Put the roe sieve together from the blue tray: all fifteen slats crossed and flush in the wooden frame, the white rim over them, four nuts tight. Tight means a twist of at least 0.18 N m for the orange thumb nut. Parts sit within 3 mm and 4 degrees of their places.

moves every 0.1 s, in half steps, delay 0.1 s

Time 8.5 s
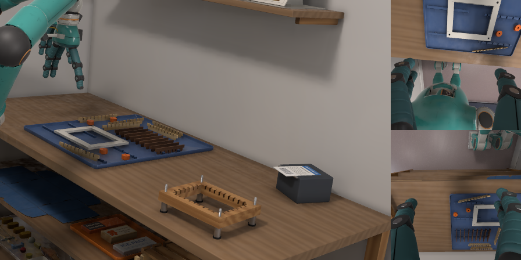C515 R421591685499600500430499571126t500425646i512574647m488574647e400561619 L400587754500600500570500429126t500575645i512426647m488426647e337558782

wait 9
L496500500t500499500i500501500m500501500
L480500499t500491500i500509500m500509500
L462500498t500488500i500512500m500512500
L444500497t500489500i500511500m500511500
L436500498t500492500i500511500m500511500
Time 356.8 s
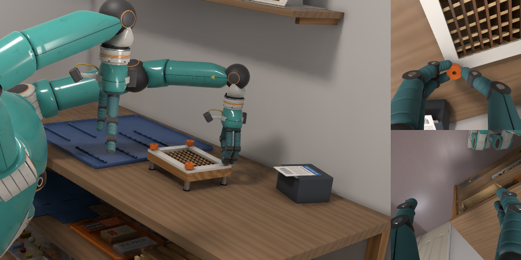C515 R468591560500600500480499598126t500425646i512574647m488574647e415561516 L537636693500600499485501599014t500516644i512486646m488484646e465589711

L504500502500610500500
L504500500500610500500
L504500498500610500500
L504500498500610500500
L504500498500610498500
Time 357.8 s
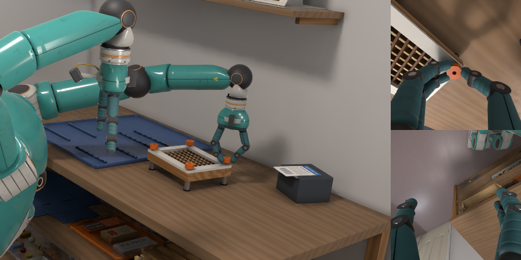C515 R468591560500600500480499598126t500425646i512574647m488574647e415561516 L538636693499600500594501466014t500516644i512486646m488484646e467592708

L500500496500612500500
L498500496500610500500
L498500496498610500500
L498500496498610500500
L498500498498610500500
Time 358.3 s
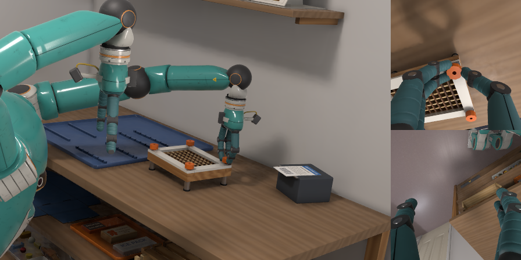C515 R468591560500600500480499598126t500425646i512574647m488574647e415561516 L538636692499600500518500402014t500516644i512486646m488484646e467593709

L498500498498610500500
L496500500500610500500
L496500500500610500500
L498500500498610500500t500478490i500517493m500521491
L498500502498610500500t500492497i500506498m500508497
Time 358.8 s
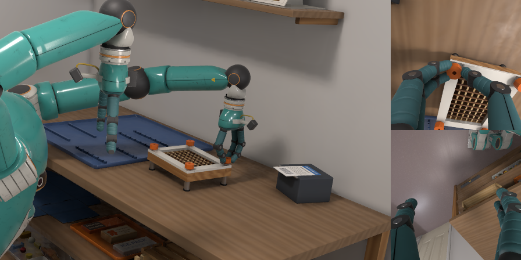C515 R468591560500600500480499598126t500425646i512574647m488574647e415561516 L537636692500600501424501435014t500516644i512486646m488484646e467594711

L498500502500602500500t500501500i500499500m500499500
L498500502500562502500t500502500i500498500m500498500
L498500500500512502500t500503500i500497500m500497500
L500498498500456500500t500503500i500497500m500497500
L502498498500414500500t500504500i500495500m500496500e500488492
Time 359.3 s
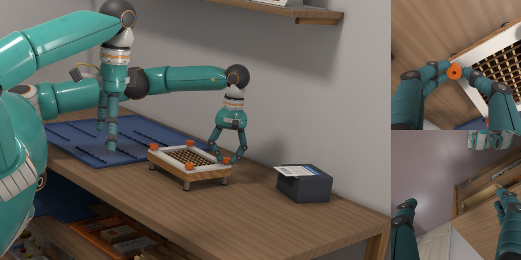C515 R468591560500600500480499598126t500425646i512574647m488574647e415561516 L537636693500600500400500496020t500519645i512483646m488481647e466594712

L502498498500396500500i500494500m500496499
L502498498500392500500t500503501m500498500
L502500500500392500500t500502500i500498500
L502502500500394500500t500501500
L504500500500394500500
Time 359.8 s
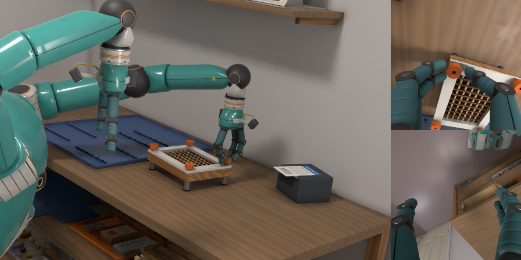C515 R468591560500600500480499598126t500425646i512574647m488574647e415561516 L537636692500600500443500418030t500523645i512476646m488477646e466592710

L504500500502394500500
L502500500502392500500
L502500502500392500500
L502500504500394500500
L502500502500394500500
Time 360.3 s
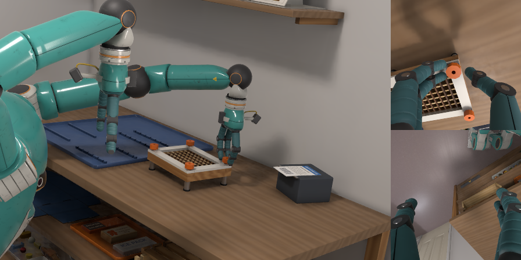C515 R468591560500600500480499598126t500425646i512574647m488574647e415561516 L538636692499600500540500408030t500524645i512476646m488477647e467592709

L502500502500394500500
L500500502502394500500
L500500502502392500500
L500498504500392498500
L498498504500392498500
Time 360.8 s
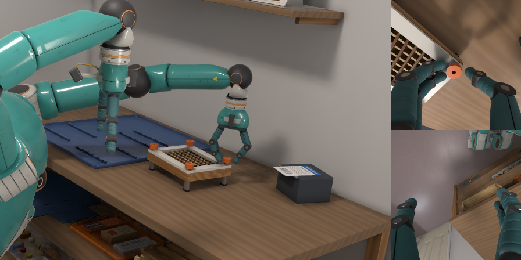C515 R468591560500600500480499598126t500425646i512574647m488574647e415561516 L538636693500600500599500484030t500524645i512476646m488477647e467592708

L498500502500392500500
L498500502500394500500
L498500500500394500500
L498500502500394500500
L498500500500394500500
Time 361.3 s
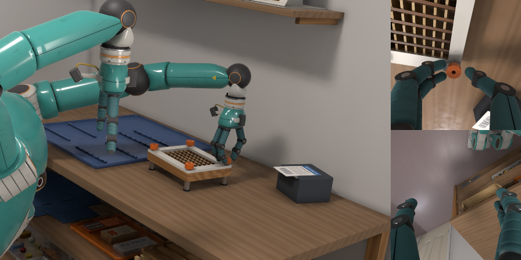C515 R468591560500600500480499598126t500425646i512574647m488574647e415561516 L538636694501600500565500576030t500524645i512476646m488477647e466591710

L496500500500392500500e496488502
L496502500500392500500t500496500i500503500m500504500
L498500500500394500500i500504500m500505500
L498500498500402500500t500496500m500505500
L498500498500440500500t500496500i500504500m500505500
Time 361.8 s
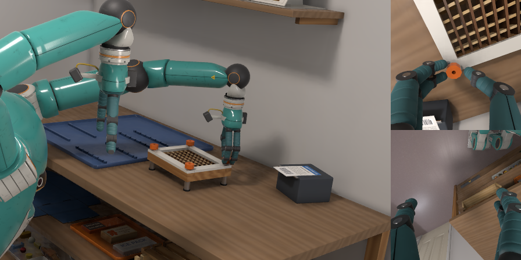C515 R468591560500600500480499598126t500425646i512574647m488574647e415561516 L537636694500600500471500596025t500521645i512478646m488479647e465589711

Lt500496501i500504501m500505500
Lt500496500m500500499
Lt500501500i500504500m500500499
Lt500493497i500505498m500507498
Lt500481491i500514494m500518494
L500500500500508500500t500475488i500518492m500522492
